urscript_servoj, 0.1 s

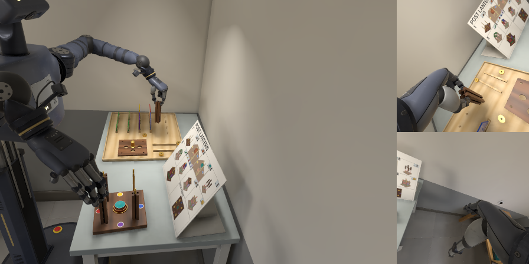R joints 91 95 -59 126 82 -89 45, 400 -420 417, 0 0 -100, 97 -26 0, 96, tips 15 -12 123, 21 106 124, 4 106 125, -13 107 122, -28 104 102. L joints 76 96 -85 111 90 -45 -2, 453 448 232, 0 0 -100, -96 30 0, 9, tips 15 -29 124, 16 -63 126, 7 -45 63, -10 -42 56, -22 -42 51. Torso joints 765. Base. Camera 614 -836 817, 5 87 -50, 99 1 11
servoj([1.5844, 1.6612, -1.0361, 2.2071, 1.4336, -1.5580, 0.7800]) # right
rq_move(0) # right
set_thumb([0.015, -0.012, 0.123]) # right
set_index([0.021, 0.106, 0.124]) # right
set_middle([0.004, 0.106, 0.125]) # right
set_ring([-0.013, 0.107, 0.122]) # right
set_little([-0.028, 0.104, 0.102]) # right
servoj([1.3324, 1.6758, -1.4755, 1.9417, 1.5638, -0.7829, -0.0436]) # left
rq_move(230) # left
set_thumb([0.015, -0.029, 0.124]) # left
set_index([0.016, -0.063, 0.126]) # left
set_middle([0.007, -0.045, 0.063]) # left
set_ring([-0.010, -0.042, 0.056]) # left
set_little([-0.022, -0.042, 0.051]) # left
set_torso([0.765])
set_base([0.000, 0.000, 0.0000])

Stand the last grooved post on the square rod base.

servoj([1.5843, 1.6619, -1.0364, 2.2068, 1.4339, -1.5570, 0.7796]) # right
servoj([1.3307, 1.6335, -1.4366, 2.0415, 1.5500, -0.8221, -0.0171]) # left
rq_move(255) # left
set_thumb([0.016, -0.043, 0.120]) # left
set_index([0.018, -0.049, 0.121]) # left
set_little([-0.022, -0.042, 0.050]) # left
set_base([0.000, 0.000, -0.0001])
